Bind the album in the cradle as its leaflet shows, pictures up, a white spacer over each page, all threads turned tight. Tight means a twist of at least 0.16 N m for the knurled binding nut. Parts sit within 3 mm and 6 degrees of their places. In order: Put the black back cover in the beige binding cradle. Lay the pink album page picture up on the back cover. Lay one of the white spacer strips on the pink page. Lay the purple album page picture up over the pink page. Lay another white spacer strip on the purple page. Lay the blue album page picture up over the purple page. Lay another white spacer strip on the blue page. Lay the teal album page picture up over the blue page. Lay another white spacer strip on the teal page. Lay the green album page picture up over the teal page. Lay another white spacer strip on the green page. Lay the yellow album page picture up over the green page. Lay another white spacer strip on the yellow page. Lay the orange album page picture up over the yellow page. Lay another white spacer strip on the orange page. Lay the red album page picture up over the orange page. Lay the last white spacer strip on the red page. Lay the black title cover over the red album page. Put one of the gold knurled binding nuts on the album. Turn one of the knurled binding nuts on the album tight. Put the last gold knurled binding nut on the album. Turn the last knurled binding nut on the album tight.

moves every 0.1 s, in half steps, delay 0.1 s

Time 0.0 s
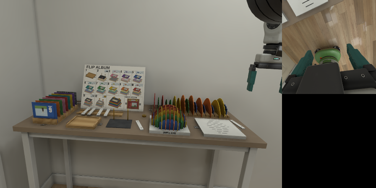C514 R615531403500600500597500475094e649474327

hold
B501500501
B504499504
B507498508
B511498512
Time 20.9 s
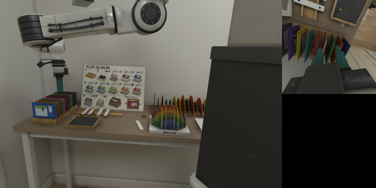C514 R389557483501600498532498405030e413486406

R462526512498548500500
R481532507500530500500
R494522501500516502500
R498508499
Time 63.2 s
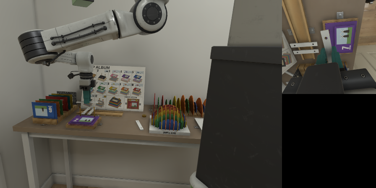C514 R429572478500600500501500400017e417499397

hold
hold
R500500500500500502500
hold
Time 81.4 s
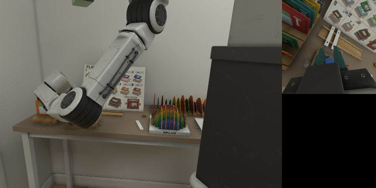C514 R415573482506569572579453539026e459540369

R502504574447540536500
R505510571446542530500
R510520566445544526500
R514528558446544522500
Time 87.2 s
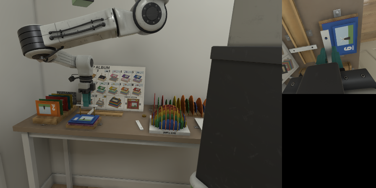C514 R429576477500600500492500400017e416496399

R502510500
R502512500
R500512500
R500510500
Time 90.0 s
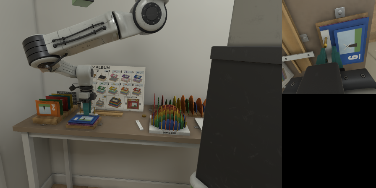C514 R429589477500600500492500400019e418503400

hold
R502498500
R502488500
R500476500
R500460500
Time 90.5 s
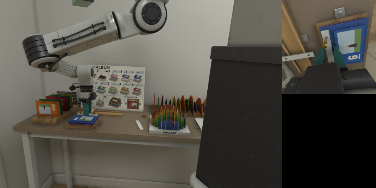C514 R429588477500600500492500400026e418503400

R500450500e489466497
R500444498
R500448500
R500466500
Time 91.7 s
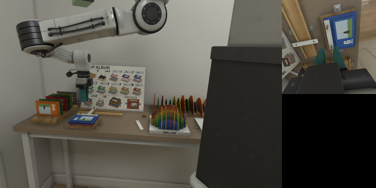C514 R425570479500600500492500400025e415492399

R406470544
R400472547
R398472548500500500500e495478555
R399470550498500500500
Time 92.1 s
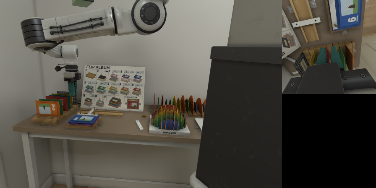C514 R404563488500600499493499400016e413489407

R401470549
R414482544
R429494536
R454512524499498502500
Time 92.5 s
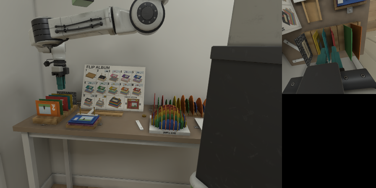C514 R387559497501600498493498400016e413485421

R478524512
R493520504
hold
R500500500
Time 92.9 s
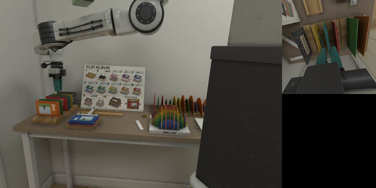C514 R380562500500600497494497400016e415487428

hold
hold
R502524500
R502548500500502500500
R502556500e507526513
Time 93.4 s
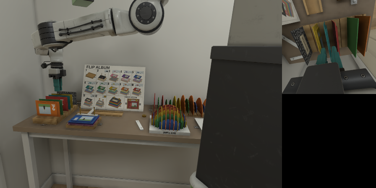C514 R380563500500600497494497400016e415488428

R500548500e507520511
R500538498
R500528500
R500512500
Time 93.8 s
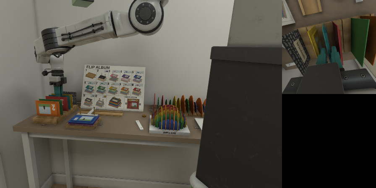C514 R380574500500600497493497400016e417494431

hold
hold
R500500500500500500484
hold
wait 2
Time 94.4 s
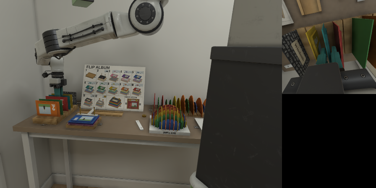C514 R380576500500600497493497400016e417495431

hold
hold
hold
hold
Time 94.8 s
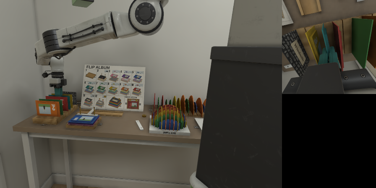C514 R380576500500600497493497400007e417495431

R500490500
R500480500
R500462500
R502450500504500499500
R505442497514500499500
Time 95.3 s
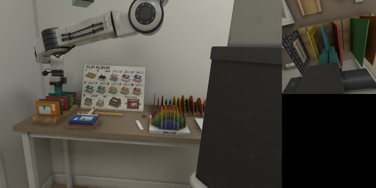C514 R380572500500600497493497400007e416493430

R513440493526500498500e484482419
R527444477540500496500
R542450463554500495500
R557462449564500492500
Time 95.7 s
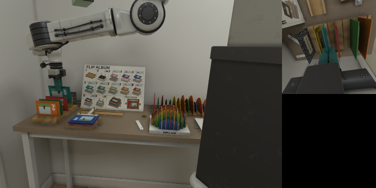C514 R382561499500600510493510401007e413489414

R566468442568500493500e564590315
R571478439570500493500e596612330
R573482437568498491500
R568488442564490482500
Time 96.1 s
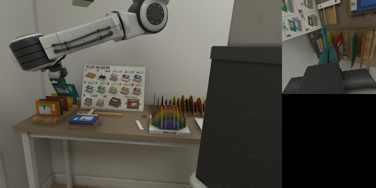C514 R396553487503582557494557418007e425506377

R560490450554480470500
R550496459544470452500e629598462
R541498465532464438500e608572479
R534502471526464430500e588554491
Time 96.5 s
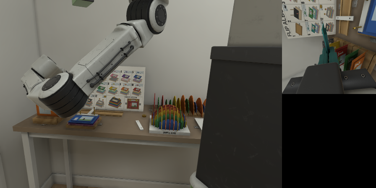C514 R409551476506552585518583448007e454531360

R531504476521468427500e577544495
R527504477518472423500e565534496
R526504479516474422500e557526496
R524504480513476420500e550518496
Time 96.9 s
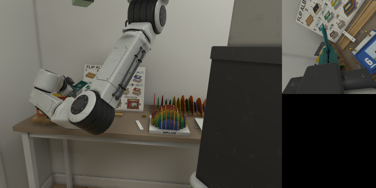C514 R415552470506534594569566471007e471540359

R522506482511478421500e544512495
R520508483511482419500e537508493
R520510483510484417500e531504490
R519510485508486418500
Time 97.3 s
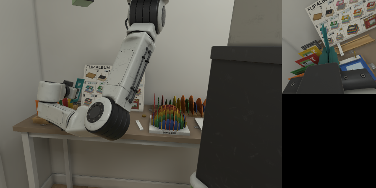C514 R420553466506521598598518490007e481543357

R517512485504488417500
R517516485500488416500
R515518486498488416500e506482474
R516520488496490417500
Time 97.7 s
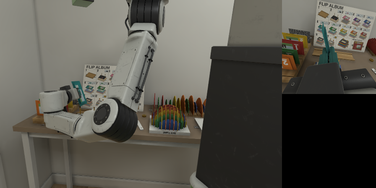C514 R424556463507513599591459499007e485543355

R514526488494490417500
R512530491493490415500
R511534493494490417500e490480484
R509538494494492425500e486484487
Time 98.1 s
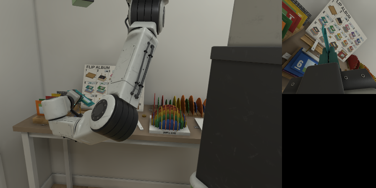C514 R426561461507512599551414507007e485539350

R507538496495492439500e498498499
R503536497495494456500e509514510
R501528498497496472500
R500518498499498486500
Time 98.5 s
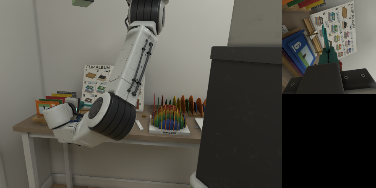C514 R428569460507512599507401512007e485538349

hold
hold
hold
R502500501
R502502501
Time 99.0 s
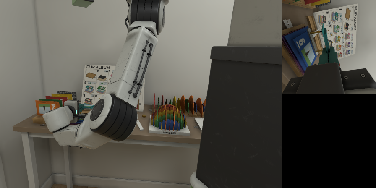C514 R428571459506513599501401513007e485539350

R500506502
R500510500
R500510500
R500510500
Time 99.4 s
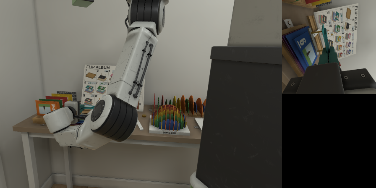C514 R428572460507513599501401512007e485540351

R500512500
R500512500
R500512500
R500510500
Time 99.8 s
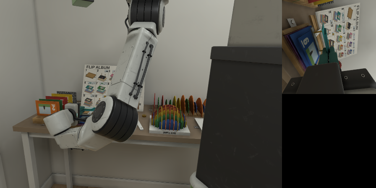C514 R428575460506513599501401513007e486541352

R500512500
R500512500
R502512500
R502510500
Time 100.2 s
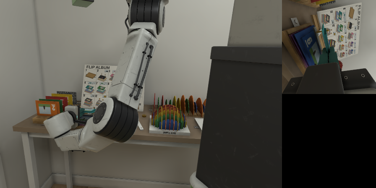C514 R428577460506512599501401512007e486542353

R500510500
R500512500
R500512500
R500510500
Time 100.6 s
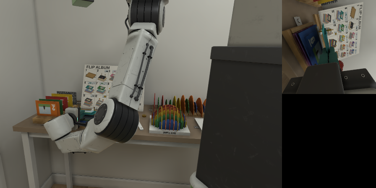C514 R428580460506513599501401513007e486543354

R500510500
R500512500
R500512500
R500512500
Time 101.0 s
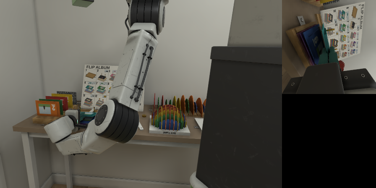C514 R428582460506513599501401513007e486544356

R500508500
hold
hold
R500500500500500500510
R500500500500500500505
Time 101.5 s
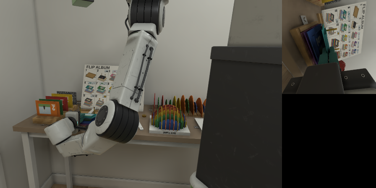C514 R428584460507513599501401513007e486544356

hold
hold
hold
R500500492
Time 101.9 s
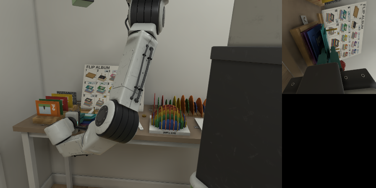C514 R428584460507513599501401513012e486545356

R498500484
R497500472e514502499
R498498466e518500498
R499500461e512496491
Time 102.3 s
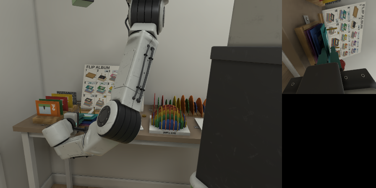C514 R428584456506513599501401512012e488544356

R498500466
R499500478
hold
hold
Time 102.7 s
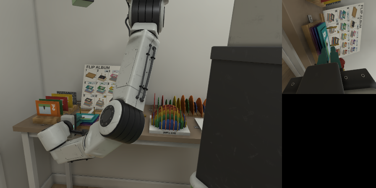C514 R427584450506513599501401513012e490543354

hold
R499486496495502505514
R501472494489502515500
R500462502482506529500
R502460516475510541500
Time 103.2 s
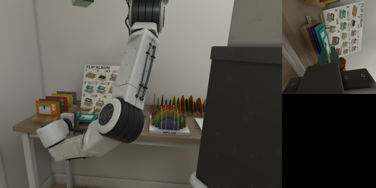C514 R427581449507516598506401516012e490541351

R503464538467516551500e448448463
R503468555463520561500e414436468
R502476567460528563500e376424483
R504482573459532560500e343406508
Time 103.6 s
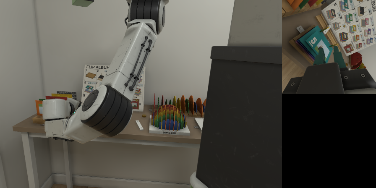C514 R428574456507540591542416534026e479531344

R505488577460536555500e335408541
R503492578462540553500e339414573
R501498580459542549500e344420604
R500502582456546546500e356422634
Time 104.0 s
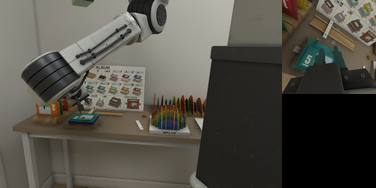C514 R428572472506567574579452537026e446513351

R500508584455548542500e375428663
R498512583453550536500e399430682
R498522583449552529500e425440696
R497530581448548523500e454450705
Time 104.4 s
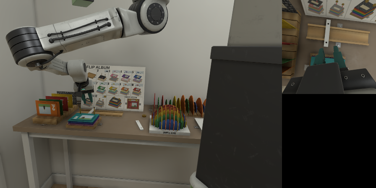C514 R428573489504588546598488516026e420498383

R501542570448532515500
R501550553452514508500
R499550531464504503500
R501542512478500501500
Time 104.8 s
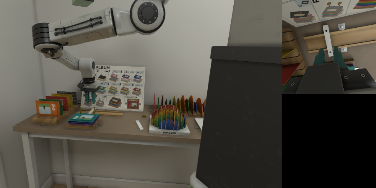C514 R427582504501599511600500493026e415492422

R500524502488500503500
R500510500496500501500
R500500500
hold
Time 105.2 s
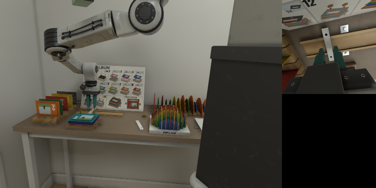C514 R427588506500600500600500493026e417495431

hold
hold
R500520500
R500540498
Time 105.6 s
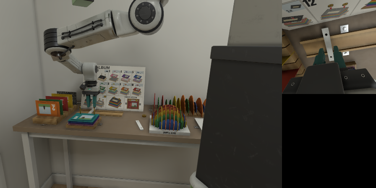C514 R427587506500600500600500493026e417495431

R500540498
R500524500e504508509
R500510500e501500506
hold
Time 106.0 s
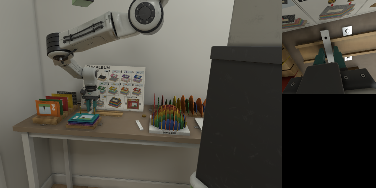C514 R427595506500600500600500493026e419499432

hold
R500500500500498500484
hold
R500500500500500500500
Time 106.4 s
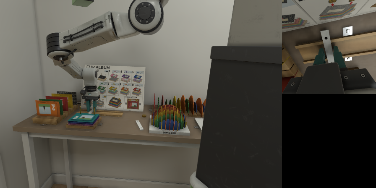C514 R427595505500600500600500493026e419499432

hold
hold
hold
hold
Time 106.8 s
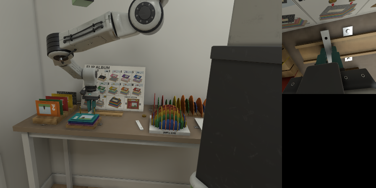C514 R427595505500600500600500493017e419499432

hold
R500498500500500500493
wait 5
R500492500
R500484500
R500474500
R502468500
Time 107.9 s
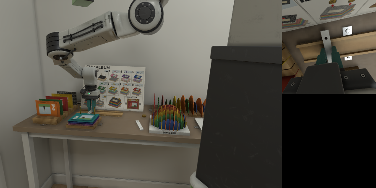C514 R427594505500600500600500493017e418498432

R501460498500508500500
R501454494500518500500
R500444482500538500500e485458479
R502440467500556500500e482450467
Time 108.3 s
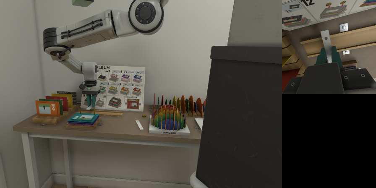C514 R427586505500600500599500487017e417493430

R502448450500572500500e483452455
R504460441498582499500e486466444
R503470435498586499500e491492432
R503476435500588500500e496508427
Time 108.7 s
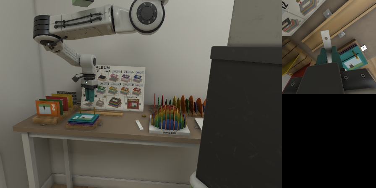C514 R428575496500600500582500442017e413484421

R505480437500588500500e499508430
R505486443500586500500e501502436
R504498452500576500500e505516447
R503508464500564500500e505516464
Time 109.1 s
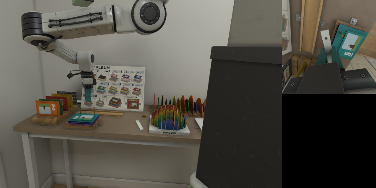C514 R428571483500600500532500405017e413485406

R503520479500548500500e504514483
R501524489498532500500
R501518496500516500500
R500506498500506500500
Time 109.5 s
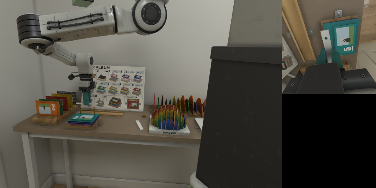C514 R429574477500600500496500400017e414488401

hold
hold
hold
R500502502
R500506502
